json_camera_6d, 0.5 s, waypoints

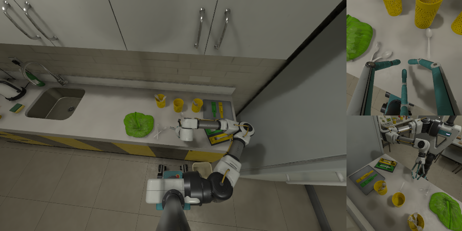R 23 115 984, -20 -1 98, 92 33 19, 26, tips 0 -20 200, 17 10 199, -17 10 199. Base. Camera 1006, 0 -48 -88
{"arm": {"position": [0.023, 0.115, 0.984], "rotation": [0.326, -0.943, 0.063, 0.923, 0.332, 0.193], "gripper": 0.026, "thumb": [0.000, -0.020, 0.200], "index": [0.017, 0.010, 0.199], "middle": [-0.017, 0.010, 0.199]}, "base": [0.000, 0.000, 0.000]}

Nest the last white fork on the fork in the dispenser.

{"arm": {"position": [-0.115, 0.107, 1.005], "rotation": [0.783, -0.542, 0.305, 0.610, 0.766, -0.204], "gripper": 0.026, "thumb": [0.000, -0.020, 0.200], "index": [0.016, 0.009, 0.199], "middle": [-0.016, 0.010, 0.199]}, "base": [0.000, 0.000, 0.000]}
